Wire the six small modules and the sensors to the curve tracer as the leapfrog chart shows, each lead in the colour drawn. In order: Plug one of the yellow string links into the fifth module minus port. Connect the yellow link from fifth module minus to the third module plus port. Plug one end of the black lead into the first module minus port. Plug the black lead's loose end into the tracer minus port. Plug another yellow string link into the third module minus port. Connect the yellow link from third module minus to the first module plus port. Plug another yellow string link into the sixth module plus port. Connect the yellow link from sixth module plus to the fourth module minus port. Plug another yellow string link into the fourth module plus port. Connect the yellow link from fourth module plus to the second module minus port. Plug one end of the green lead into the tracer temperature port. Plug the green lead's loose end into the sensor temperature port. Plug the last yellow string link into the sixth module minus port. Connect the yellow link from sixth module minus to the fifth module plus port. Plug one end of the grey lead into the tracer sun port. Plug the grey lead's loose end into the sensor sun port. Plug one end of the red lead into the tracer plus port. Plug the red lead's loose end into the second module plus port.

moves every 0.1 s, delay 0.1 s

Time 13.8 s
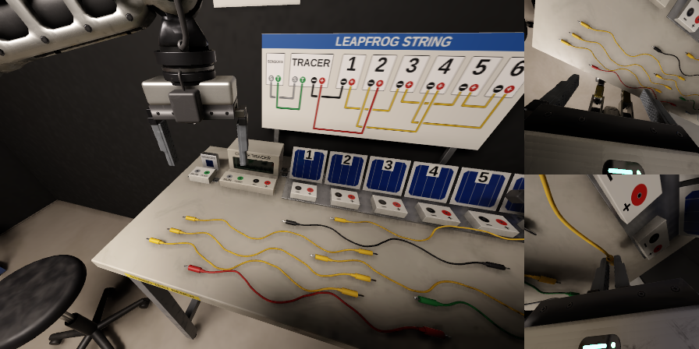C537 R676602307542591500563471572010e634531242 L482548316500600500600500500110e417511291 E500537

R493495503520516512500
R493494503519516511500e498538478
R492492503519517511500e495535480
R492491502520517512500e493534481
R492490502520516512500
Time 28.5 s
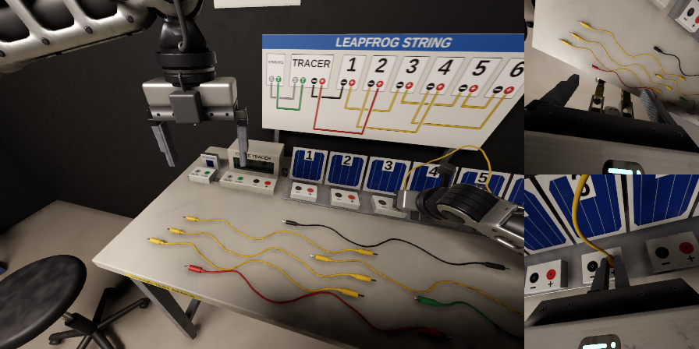C537 R609603347518569570597500475010e631560244 L482548316500600500600500500110e417511291 E500537

hold
hold
R500498500501500500510
R500498500501500500516
R500499499500500500500
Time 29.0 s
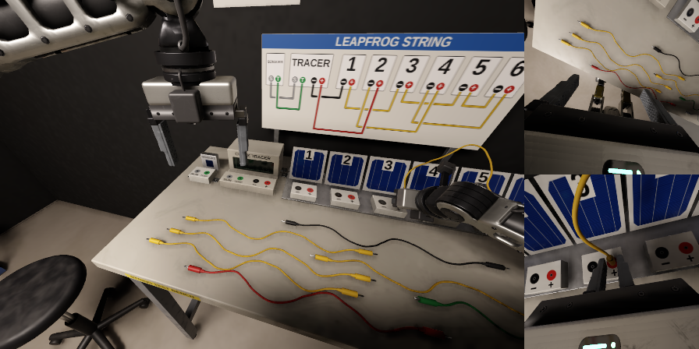C537 R608602347518569570597500474027e630560244 L482548316500600500600500500110e416511291 E500537

R500500497
R498495492
R496488487
R491483483498502502500
R486482481496505506500
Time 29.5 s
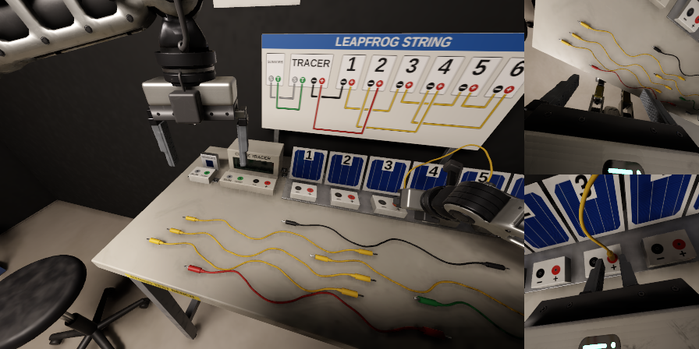C537 R606598342518571568596501473026e632555242 L482548316500600500600500500110e417511291 E500537

R479484483493509511500
R474488486491513515500e496508514
R469492490489515519500e491517522
R467494492488516520500
R466494492488517521500
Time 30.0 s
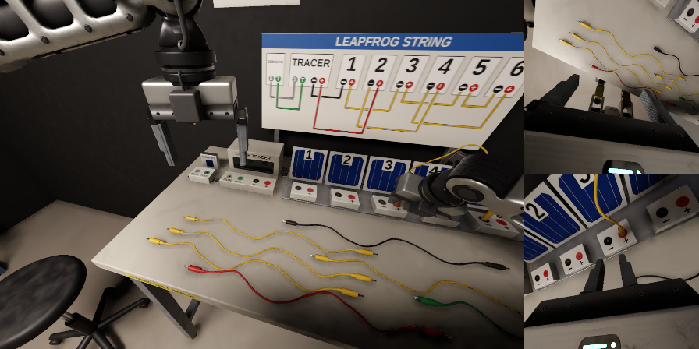C537 R592592335510585552584521450026e629560250 L482548316500600500600500500110e417511291 E500537

R466493492488517521500
R466493492488517521500
R465494492488517521503
R465496494488517521500
R465498495488516521500
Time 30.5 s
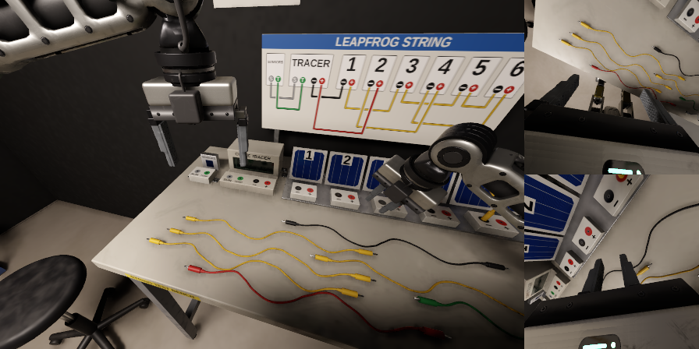C537 R576588331490594534555533424029e623567260 L482548316500600500600500500110e417511291 E500537

R465502497488516520503
R465505500488517520506
R465507501488517521500
R466508502489517521504
R466508503489517521500
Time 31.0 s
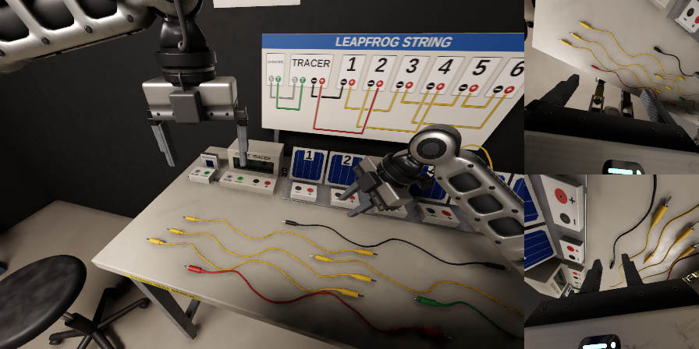C537 R557590330462590520516528405039e613576267 L482548316500600500600500500110e417511291 E500537

R465508503488517521503
R466508503489516520500
R469509503490515519500
R475510503492513516500
R482512502494509511500
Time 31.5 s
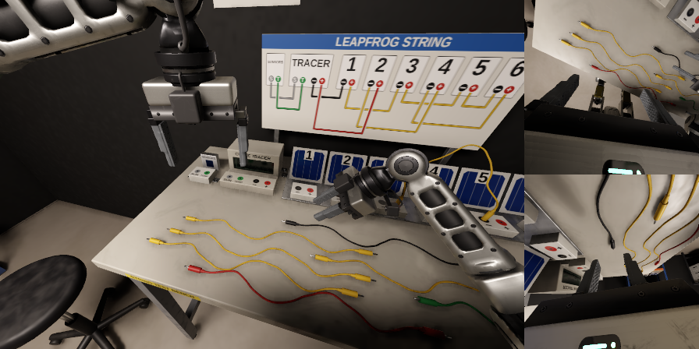C537 R539595332437575518480506402042e604586266 L482548316500600500600500500110e417511291 E500537

R490513501496505506500
R496513500
R499510500
R500506500
R500503500
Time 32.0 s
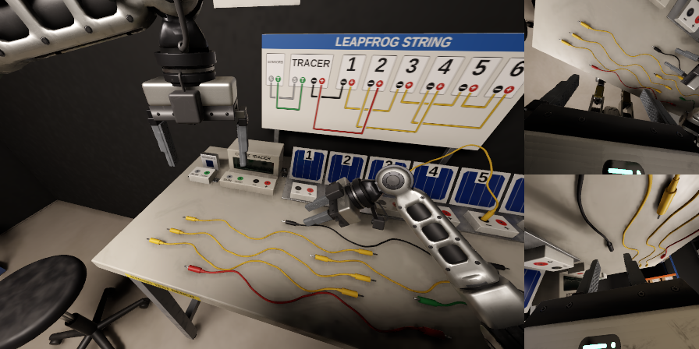C537 R535601332432571519473500404042e601591262 L482548316500600500600500500110e416511291 E500537

hold
hold
hold
R494504502500500501495
R488509504500500501483
R483516505500499500500
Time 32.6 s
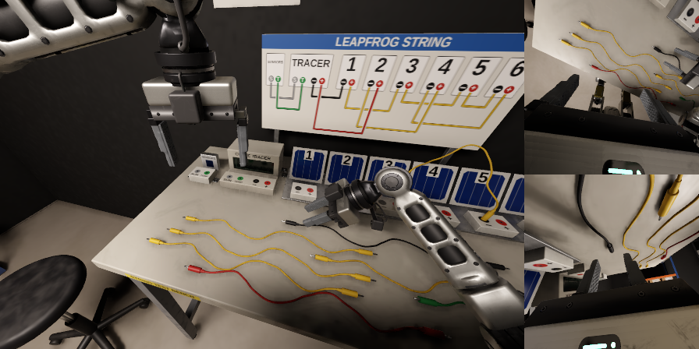C537 R534603333431570519474500404026e599593263 L482548316500600500600500500110e416511291 E500537

R481518506
R484517505
R490513503
R495510501
R497506501
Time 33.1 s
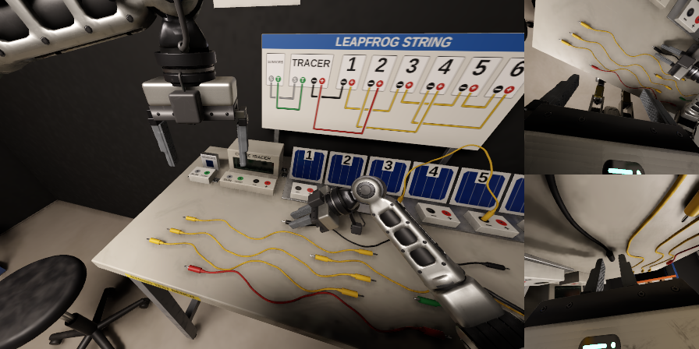C537 R526610335432571518474500403025e595595264 L482548316500600500600500500110e417511291 E500537

R499503500
R500501500500499500500
R500501500500499500474
R500501500500500500500
hold
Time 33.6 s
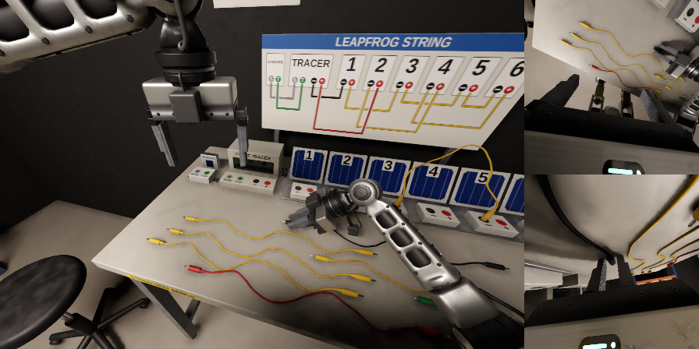C537 R526612335431571518475500403011e594595264 L482548316500600500600500500110e417511291 E500537

hold
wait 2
R500497499
R500492499
R500485501502498497500
R501480503504495494500
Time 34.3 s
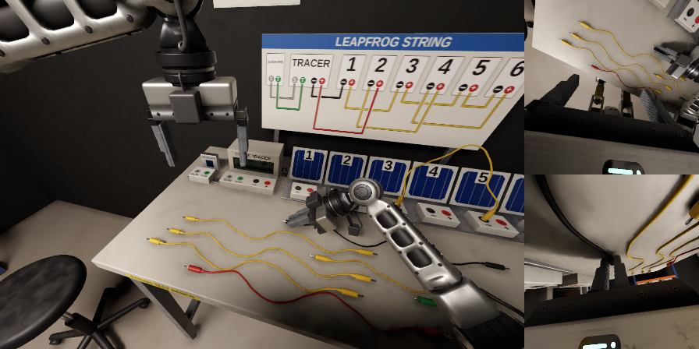C537 R526611335431571518475500403010e594595264 L482548316500600500600500500110e416511291 E500537

R502480504506491490500
R503482504508488486500
R503484505510485482500
R503486506512484480500
R504487507512483479500
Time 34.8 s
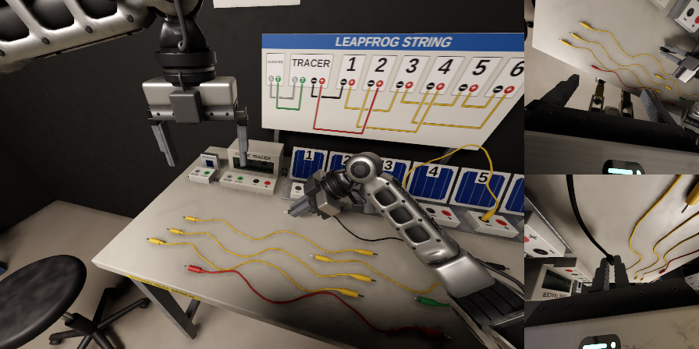C537 R527601337445582516494516401010e594587275 L482548316500600500600500500110e416511291 E500537

R504486507512483479500
R504486508512483479500
R504486508512483480500
R505487509512483480500
R505488510512483479500
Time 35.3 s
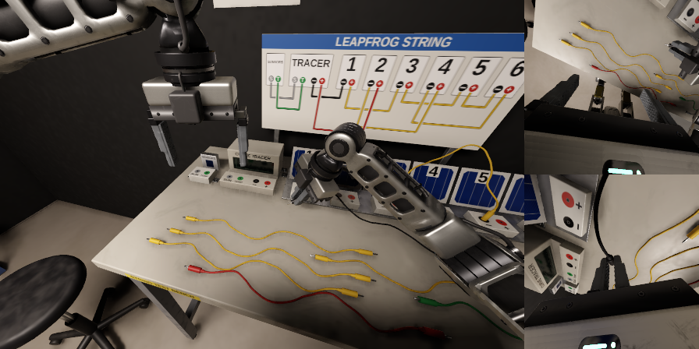C537 R529593341476594525538533414010e591574288 L482548316500600500600500500110e417511291 E500537

R505492512512483479500
R504495514512483480500e499482510
R505499516512484480500
R506500517513484479500
R505501517513483479500
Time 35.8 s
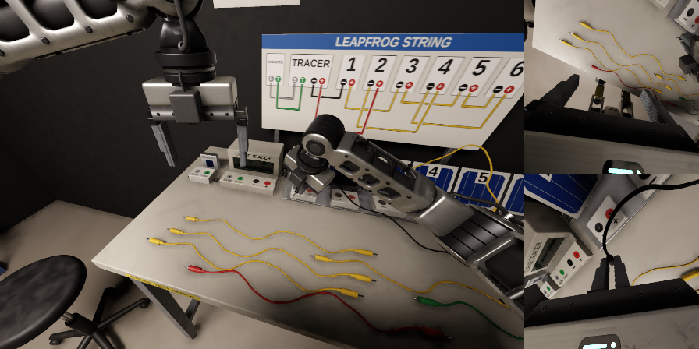C537 R532590348500591541571529436010e590566292 L482548316500600500600500500110e417511291 E500537

R504501518512483480500
R504501519511484481500
R505502520511485482500
R505505521509488485500
R505507521506491489500
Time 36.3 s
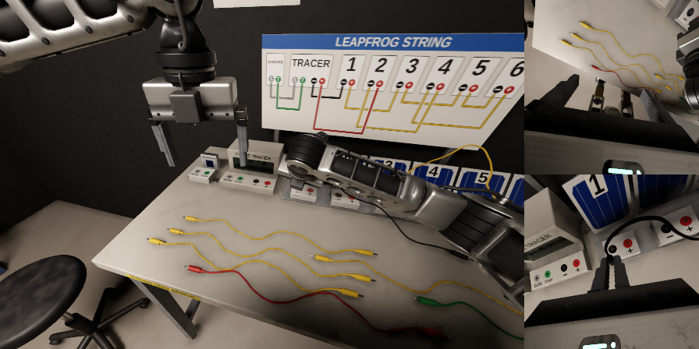C537 R534591358516577562594508466010e590562294 L482548316500600500600500500110e417511291 E500537

R504509519504495494500
R503510514
R502510507500499500500
R501507502
R500505500
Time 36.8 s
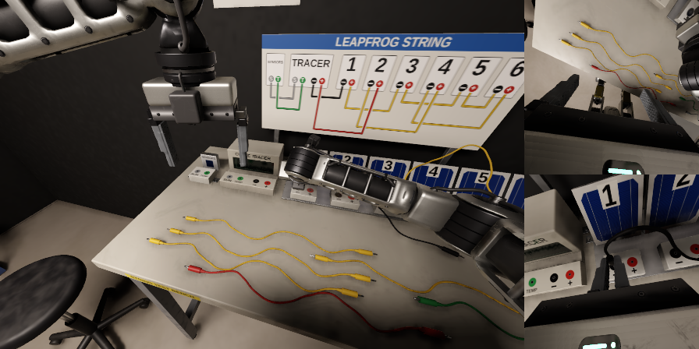C537 R536595366518571568597500474010e589563294 L482548316500600500600500500110e416511291 E500537

R500503500
hold
hold
hold
hold
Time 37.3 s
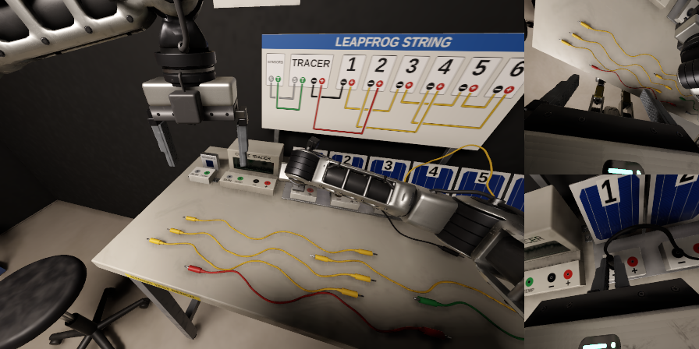C537 R536597366518571568597500474010e589564294 L482548316500600500600500500110e416511291 E500537

hold
hold
hold
hold
hold
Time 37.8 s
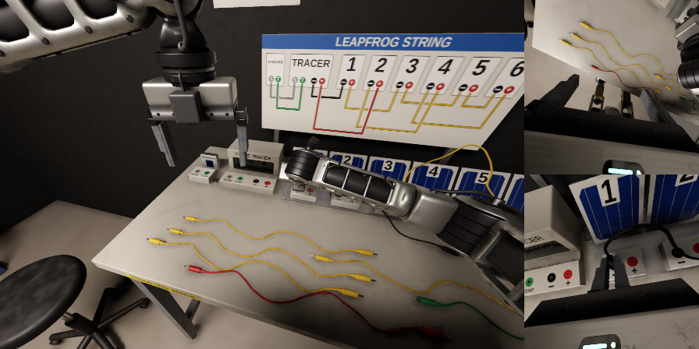C537 R536597366518571568597500474010e589564294 L482548316500600500600500500110e416511291 E500537

hold
hold
hold
hold
R500501500
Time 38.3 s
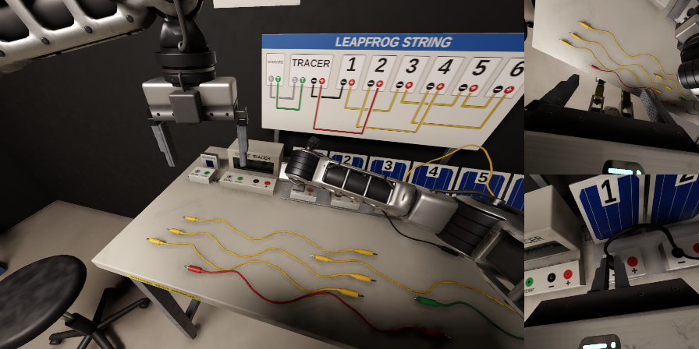C537 R536597366518571568597500474010e589564294 L482548316500600500600500500110e416511291 E500537

R500503500501500500500
R500505500e501499500
R500506499
R500506500
R500508499
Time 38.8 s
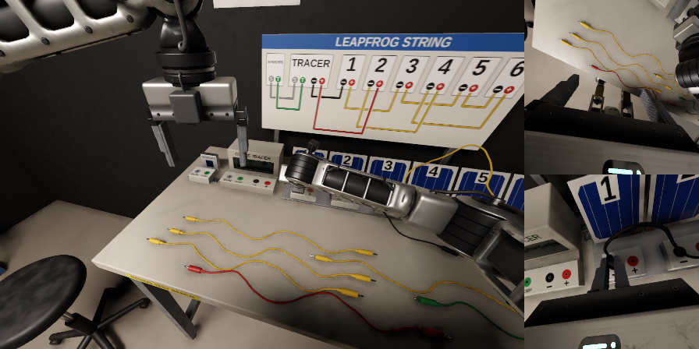C537 R536599366518570569597500474010e590563294 L482548316500600500600500500110e416511291 E500537

R500511499499500500500
R500515498497500500500
R500518497496500501500
R501519496496500501500
R500518496497500500500
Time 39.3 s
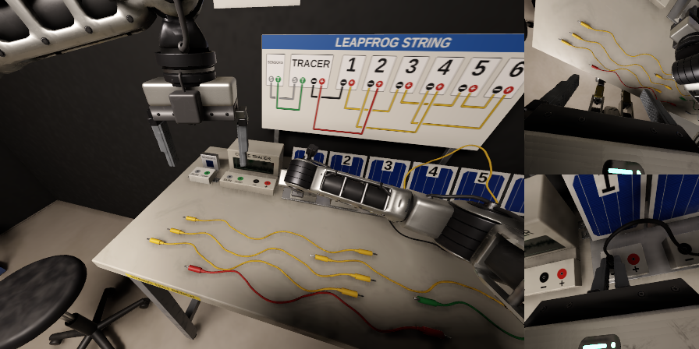C537 R536602367518570569597501474010e589566294 L482548316500600500600500500110e417511292 E500537

R500512496499500499500
R500505498499500499500
R500499499498500499500
R500498500
hold
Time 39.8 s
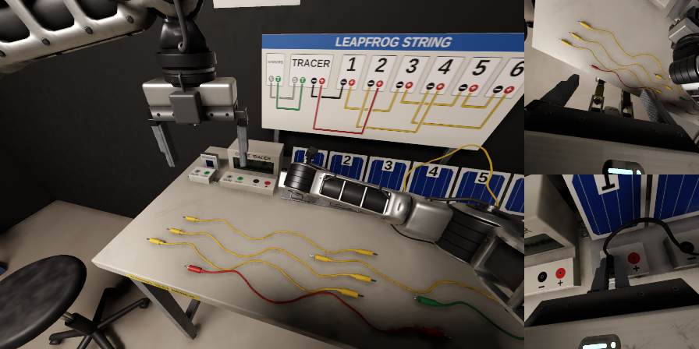C537 R536603366518569570597500474010e589566293 L482548316500600500600500500110e416511291 E500537

hold
hold
R500497499501500500500
hold
hold
L501500499500500499500
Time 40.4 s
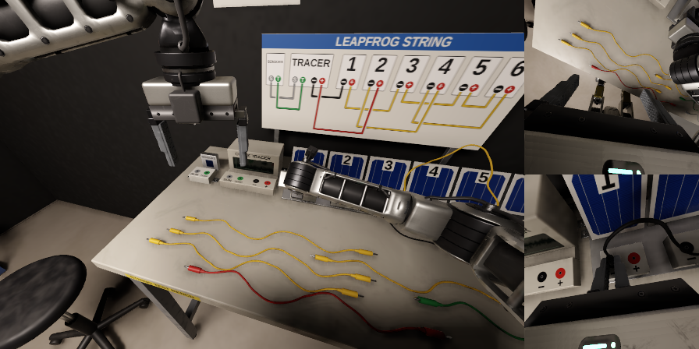C537 R536603366518570569597500474010e589566293 L482548316500600500600500500110e416511291 E500537

L504501498499499498500
L507501496498498496500
L511501495497497493500e498500499
L514501494496496491500e497499498
L518500492495495489500e497500498
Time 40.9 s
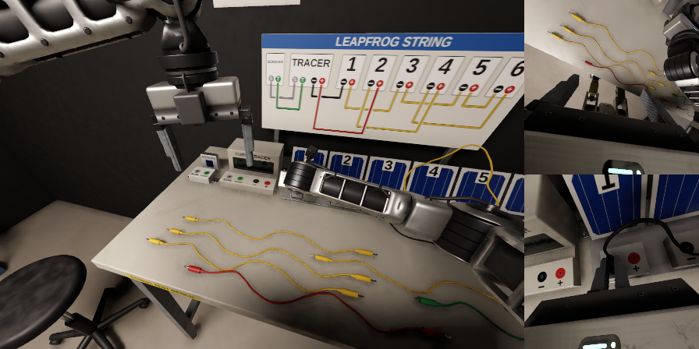C537 R536603366518570569597500474010e589566293 L486549315508600497600492504110e416511291 E500537

L522499490494494487500e497502499
L526497489492492485500e496503499
L529495489490491483500e496503499
L530491489489489481500e495503498
L532487489487487479500e493503497
